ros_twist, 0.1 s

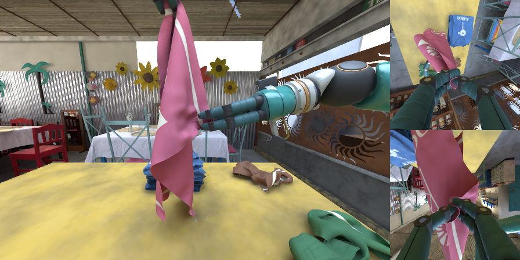R 460 -26 1074, 11 96 -26, -99 11 -1, 0, tips 0 -6 145, 12 3 147, -12 1 147. L 474 53 1288, 41 -25 -88, 91 5 41, 0, tips 0 2 144, 12 2 145, -12 -4 147. Base. Head 0 10. Camera 201 0 1099, 98 0 -17, 0 -100 0

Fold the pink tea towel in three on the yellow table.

right_twist: {linear: {x: 0.000, y: -0.015, z: 0.009}, angular: {x: -0.09, y: -0.04, z: 0.00}}
right_gripper: {position: 0.000}
right_thumb: {thumb_x: 0.000, thumb_y: 0.000, thumb_z: 0.000}
right_index: {index_x: 0.000, index_y: 0.000, index_z: 0.000}
right_middle: {middle_x: 0.000, middle_y: 0.000, middle_z: 0.000}
left_twist: {linear: {x: 0.002, y: 0.003, z: 0.001}, angular: {x: 0.00, y: 0.00, z: 0.00}}
left_gripper: {position: 0.000}
left_thumb: {thumb_x: 0.000, thumb_y: 0.000, thumb_z: 0.000}
left_index: {index_x: 0.000, index_y: 0.000, index_z: 0.000}
left_middle: {middle_x: 0.000, middle_y: 0.000, middle_z: 0.000}
cmd_vel: {linear: {x: 0.000, y: 0.000}, angular: {z: 0.00}}
head: {pan: 0.00, tilt: 0.00}
